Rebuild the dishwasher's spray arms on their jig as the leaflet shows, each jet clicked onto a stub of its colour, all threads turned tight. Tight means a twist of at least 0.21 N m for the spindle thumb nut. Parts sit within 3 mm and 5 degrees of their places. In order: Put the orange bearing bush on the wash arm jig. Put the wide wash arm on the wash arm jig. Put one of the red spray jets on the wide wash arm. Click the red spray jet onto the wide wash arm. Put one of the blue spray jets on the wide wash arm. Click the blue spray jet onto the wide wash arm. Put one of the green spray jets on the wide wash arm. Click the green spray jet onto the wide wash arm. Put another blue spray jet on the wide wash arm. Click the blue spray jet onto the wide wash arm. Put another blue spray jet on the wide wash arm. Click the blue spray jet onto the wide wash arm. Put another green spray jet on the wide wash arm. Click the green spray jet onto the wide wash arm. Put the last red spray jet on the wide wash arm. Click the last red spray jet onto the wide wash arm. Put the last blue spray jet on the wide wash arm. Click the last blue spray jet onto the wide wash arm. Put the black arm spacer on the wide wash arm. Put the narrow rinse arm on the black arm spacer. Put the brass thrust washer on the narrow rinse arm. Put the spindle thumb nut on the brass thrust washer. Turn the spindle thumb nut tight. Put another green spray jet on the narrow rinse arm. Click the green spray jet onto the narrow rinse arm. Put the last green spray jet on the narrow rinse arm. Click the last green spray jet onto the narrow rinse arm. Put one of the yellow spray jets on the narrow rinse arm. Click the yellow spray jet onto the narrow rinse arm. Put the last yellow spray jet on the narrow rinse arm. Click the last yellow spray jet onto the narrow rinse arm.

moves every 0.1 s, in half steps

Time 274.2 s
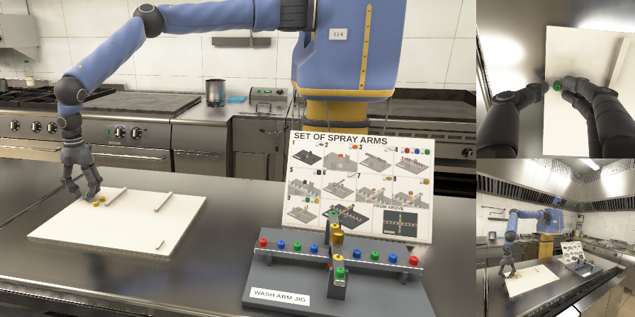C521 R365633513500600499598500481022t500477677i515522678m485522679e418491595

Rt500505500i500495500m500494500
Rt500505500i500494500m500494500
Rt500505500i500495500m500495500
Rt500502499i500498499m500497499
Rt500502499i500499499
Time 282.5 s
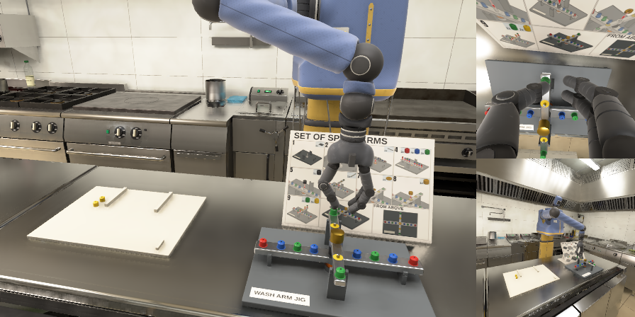C521 R572607451500600500598500480022t500478676i515523679m485522678e487479500

R500520502t500498501
R501524504t500497501i500499499
Rt500496502
Rt500495503
Rt500494504
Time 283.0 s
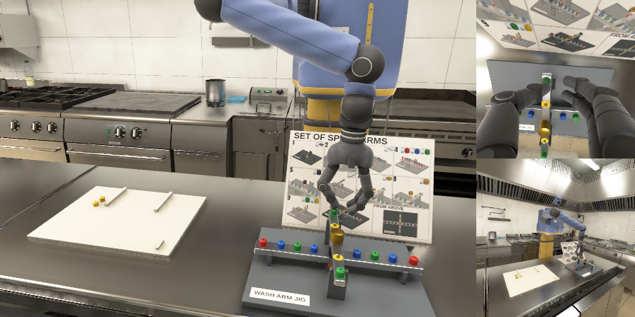C521 R572608451498600500598502480020t500480674i515522678m485522678e488480500

Rt500493504
R503518504t500492504i500501500m500501500
R503504504t500491505
R501490504t500490505
R487478506t500490504
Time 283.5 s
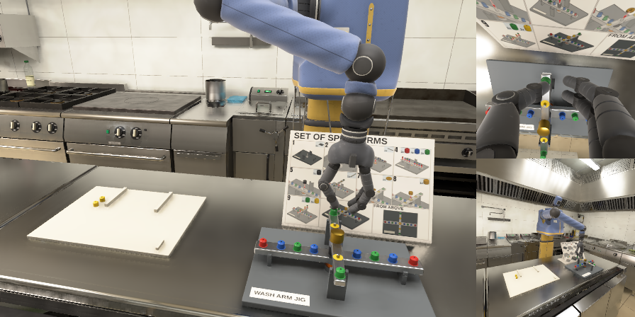C521 R572607451499600500598501481025t500476677i515523678m485523678e487479500

R470470511
R443474520498504498500t500502499
R420486528500508500500t500505498e429492547
R404498529500514500500t500505498e424496554
R397506528500516500500e419502561
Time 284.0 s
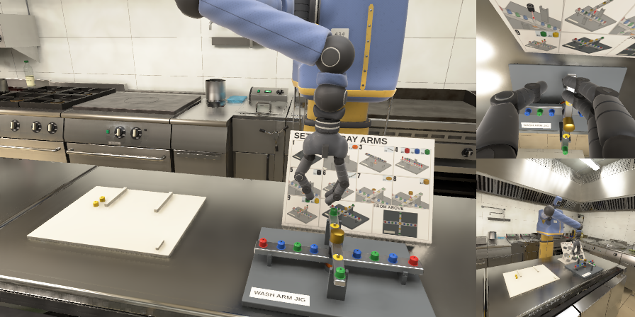C521 R557603455500600500597500477028t500473678i515523678m485523678e471476511

R393510529500518500500t500502499e422506565
R394512531500518500500
R393508529500520500500
R394508531500520502500
R396510530500518502500e441504567
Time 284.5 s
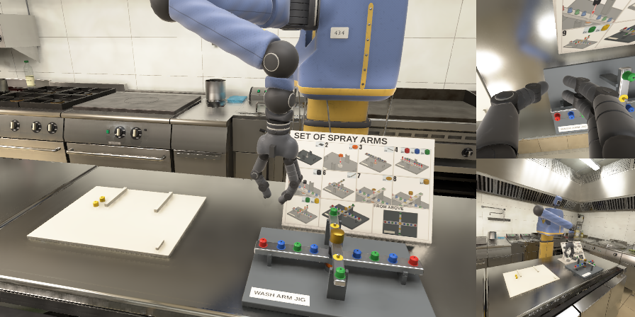C521 R525606463500600499591499458025t500475677i515523678m485523678e451478530

R396510530500518502500e441504571
R393510529500518500500e446504572
R394510531500518500500
R393508529500518500500
R394512533500520502500
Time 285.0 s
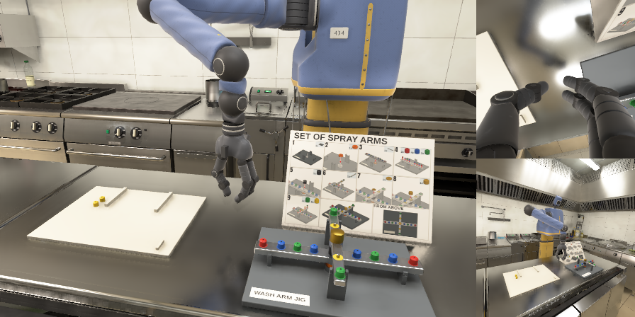C521 R496610471501600499583499444025t500475677i515523678m485523678e436479550

R394508531500520502500e463508567
R395508529500518502500e465502565
R395508529500518500500e467508567
R394510531500520500500e473512564
R394512533500518502500e474508559
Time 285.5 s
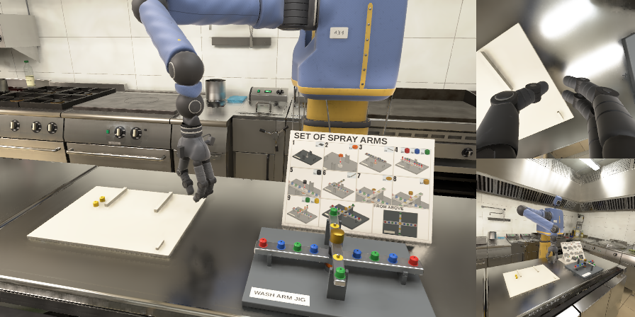C521 R466613478501600500571499430025t500475677i515523678m485523678e426481569

R396508531500518502500
R395508529500520502500
R393510529500520502500
R393508529498518502500e485506543
R396508531498518500500e487502539
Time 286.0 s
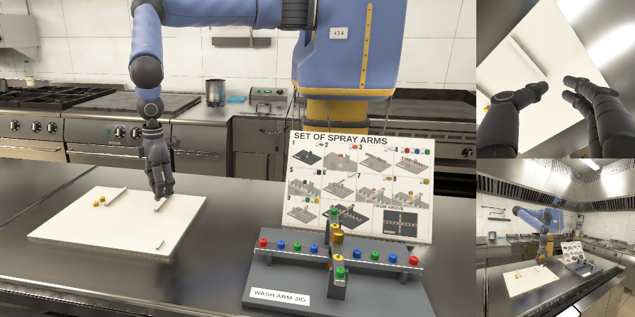C521 R437617486500600500558500418025t500475677i515523678m485523678e421483583

R396508531500518500500
R396508531500518502500
R396508531500518502500
R394508531498518502500
R394508531498520502500e497508509
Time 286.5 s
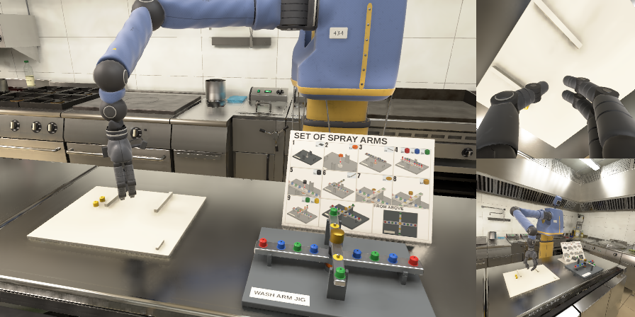C521 R411620493501600500545500411025t500475677i515523678m485523678e419485592

R396508531500518502500e502508498
R405510527500514502500e502510486
R415514523500510502500e505514483
R436510517498506502500
R458510514
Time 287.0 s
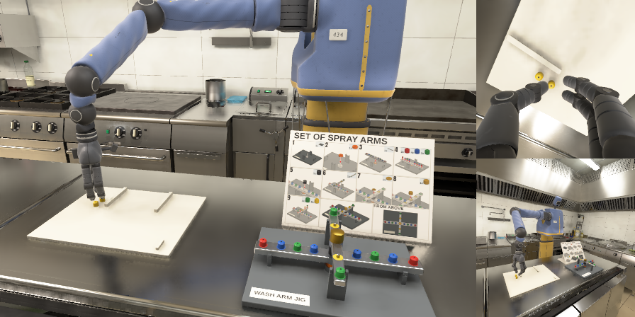C521 R383624500501600500532499405025t500475677i515523678m485523678e419487592

R475510510
R487510508
R497504505
R502500502
hold
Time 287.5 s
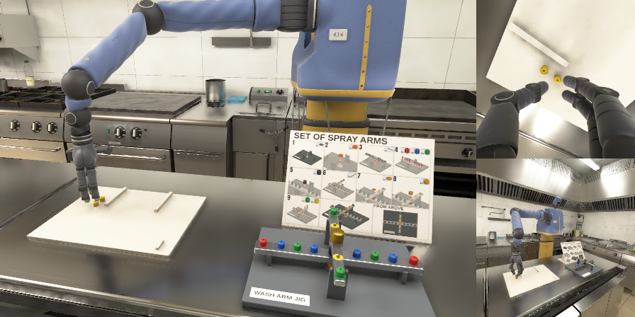C521 R379627501500600499532499405025t500475677i515523678m485523678e419488591

hold
hold
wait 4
R502504500
R501512496
R504518497
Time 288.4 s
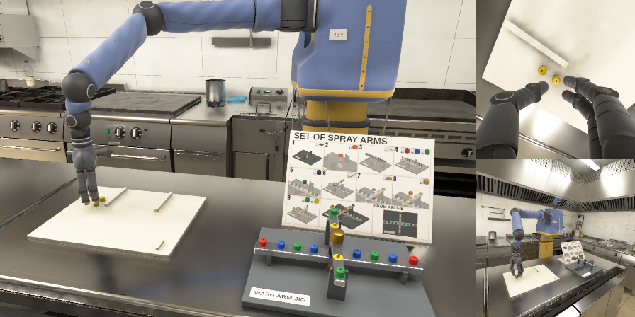C521 R379629500500600499532499405025t500475677i515523678m485523678e419489589

R504518499
R502516502
R502510502
R502502502
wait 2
Rt500504500i500497500m500495500
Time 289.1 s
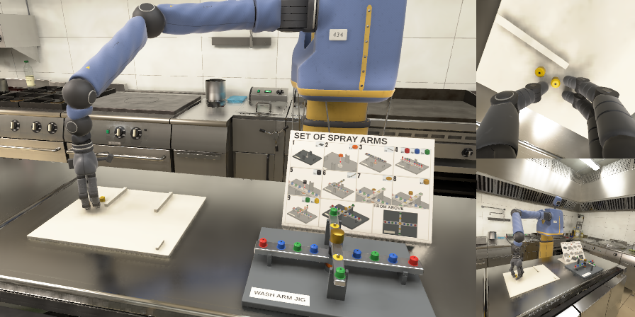C521 R379633500500600499532499405025t500475677i515523678m485523678e420491588

Rt500505500i500496500m500494500
Rt500505500i500496500m500494500
Rt500505500i500496500m500494500
Rt500505500i500496500m500494500
Rt500505500i500496500
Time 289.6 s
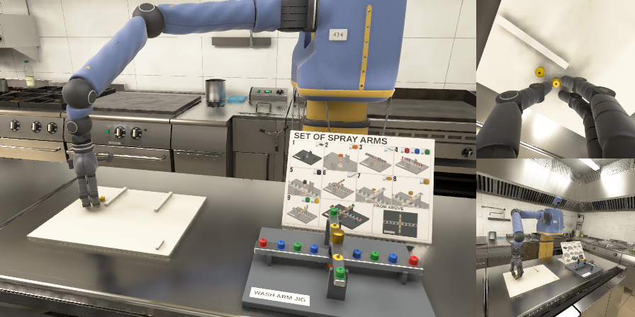C521 R379633500500600499532499405011t500483677i515518678m485515678e420491588

Rt500501499i500499500m500499499
Rt500501499i500499499m500500499
hold
Rt500503499i500497499m500499500
hold
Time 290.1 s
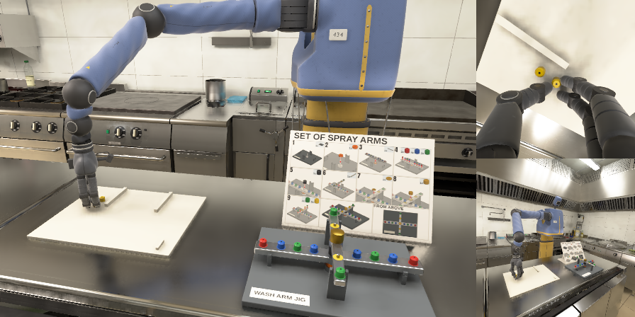C521 R379633500500600499532499405010t500483676i515518678m485513678e420491588

hold
R504486501
R508474501
R523462492
R539456481
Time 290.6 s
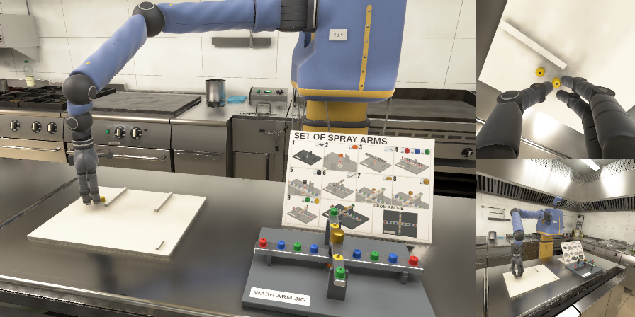C521 R381629499500600499532499405009t500484676i515518678m485512678e419489590

R565458468502496500500
R584466457502490500500e508488466
R597476449500484500500e509488460
R600480446500482500500e512492455
R600482448500482500500e512494451
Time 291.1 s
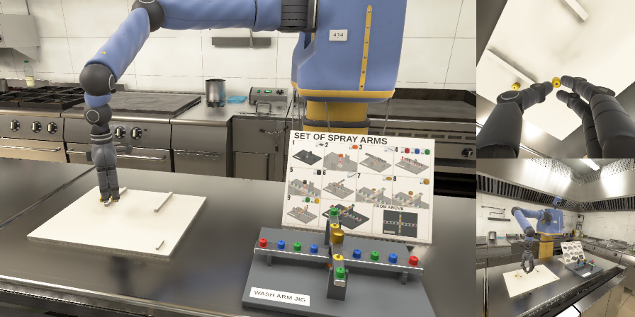C521 R402621488499600500541500409009t500484676i515518678m485512678e421485585

R602482447500482500500
R601484450500482498500
R602486447500482498500
R600484448500482500500
R602484447500482500500
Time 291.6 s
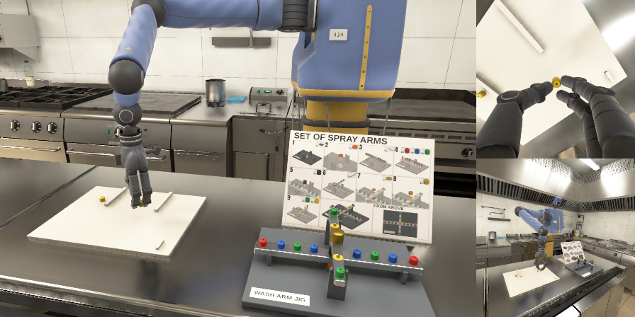C521 R429618473499600499556500417009t500484676i515518678m485512678e425484572

R600484448500482500500
R600484448500480498500
R602484447500480498500
R603484449500482500500
R602484447500482500500e545478421
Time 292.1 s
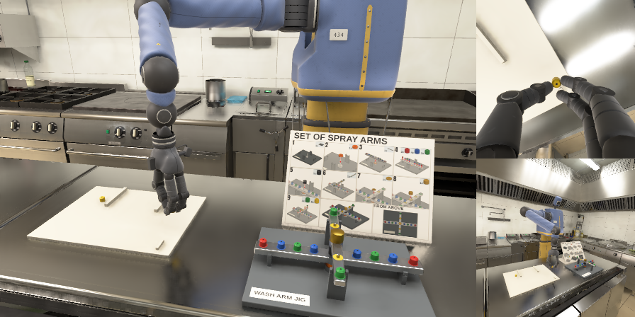C521 R456614458500600499570500428009t500484676i515518678m485512678e432484556

R600484448500482500500e547476421
R600482446500482498500e548490427
R601484450500482498500e550496428
R601484450500482500500
R600480446500482500500
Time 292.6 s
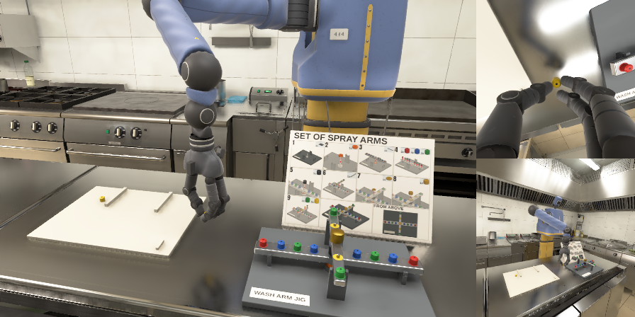C521 R483611444500600499581500441009t500484676i515518678m485512678e445478536

R603488449500482500500
R602484447500482500500e565502430
R600482448500480500500e567496431
R600482448498480500500e570496435
R602484447498482500500e572498437
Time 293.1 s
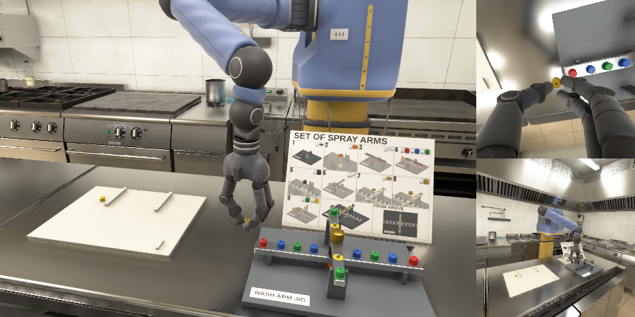C521 R510608429500600500590500457009t500484676i515518678m485512678e463477518

R601486450500482500500e580502435
R600482448500482500500e584502436
R600486448498482500500e587502440
R602484447498482500500
R601484450498482500500
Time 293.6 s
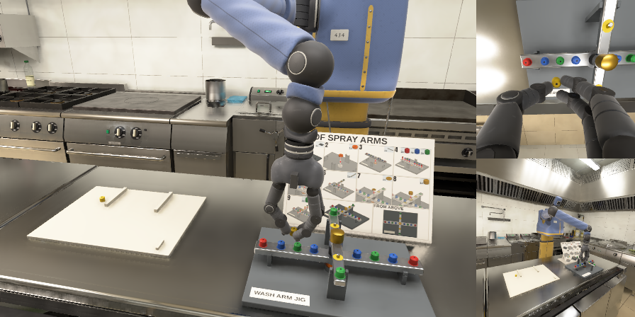C521 R536604415500600500596500472009t500484676i515518678m485512678e485476502

R593488453500486500500
R582492459500490500500
R562498469
R541500481
R525506490
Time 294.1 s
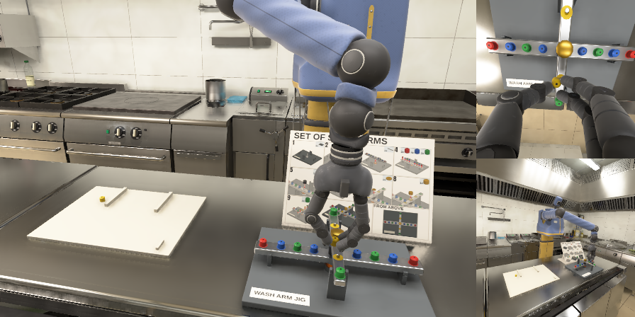C521 R555604405500600500598501480009t500484676i515518678m485512678e503478493

R517508495
R510504498
hold
R502498502
hold
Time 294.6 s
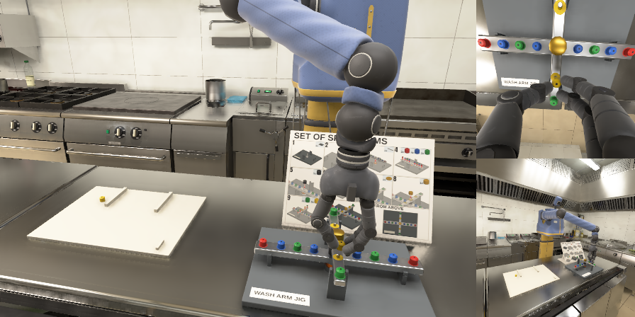C521 R557605403500600500598500480009t500484676i515518678m485512678e505479492

hold
hold
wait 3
R501504504e510504496
R499512504
R500514502
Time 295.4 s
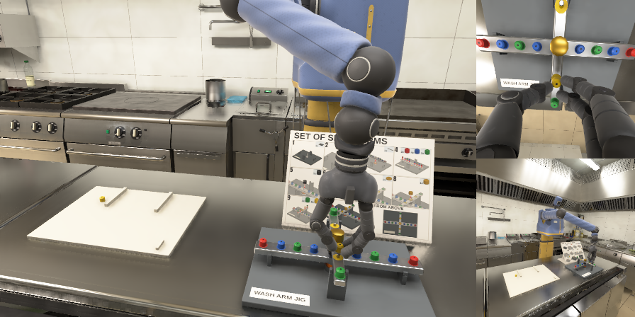C521 R557607404500600500598500480009t500484676i515518678m485512678e505479491

R502512502
R502510502
R503510504
hold
hold
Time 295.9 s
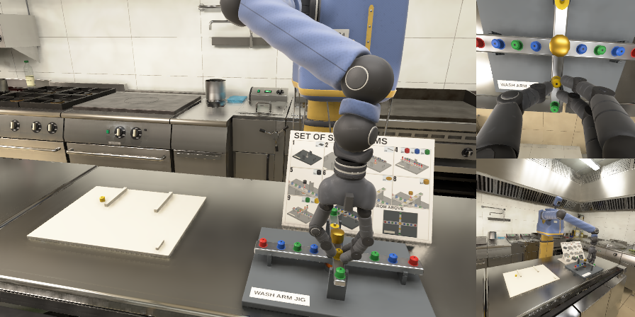C521 R557610404500600500598500480009t500484676i515518678m485512678e506482491

R502496502
hold
Rt500501500
R502496502i500499500
Rt500499500i500501500m500501500
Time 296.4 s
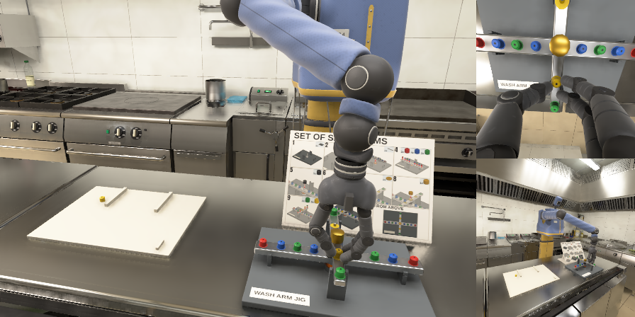C521 R557610404500600500598500480009t500483677i515518678m485512678e506482491

R502494502t500498500i500502500m500503500
R502492502t500496500i500504500m500504500
R503482504t500495500i500505500m500505500
R505474503t500495500i500503500m500508500
R513472504i500501500
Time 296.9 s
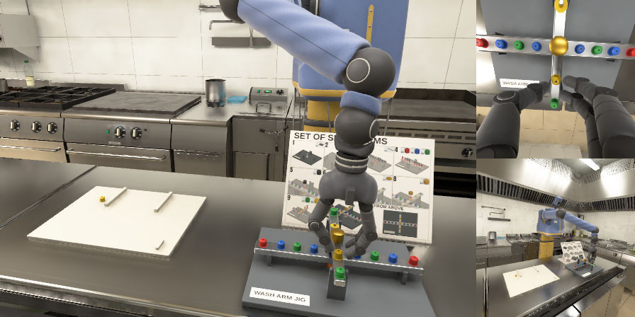C521 R557606404500600499598500480021t500477677i515523678m485519678e505480492

R519478505
R529488505t500499500
R533496504
R527506503
R513512504
